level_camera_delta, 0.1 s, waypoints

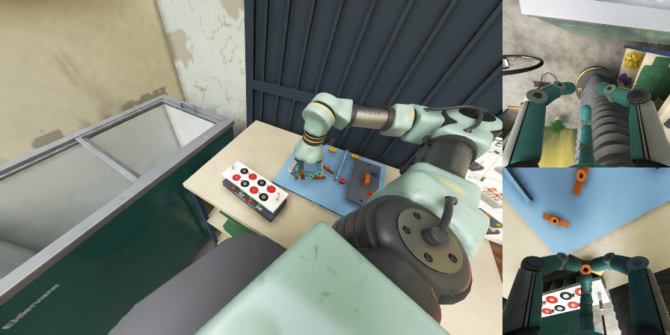R 180 454 394, 0 100 0, -5 0 -100, 14, tips 0 -16 131, 13 7 132, -12 7 132. L -485 326 13, 0 100 -1, -5 1 100, 39, tips 0 28 147, 24 -14 147, -24 -14 147. Base. Head -37 47. Camera 1390, 0 73 68, 100 0 0

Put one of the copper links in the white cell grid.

R432483512500466500486t500502499i498499499m502499499 L500500500500500500499t500500500i500500500m500500500 B500500500 E501500
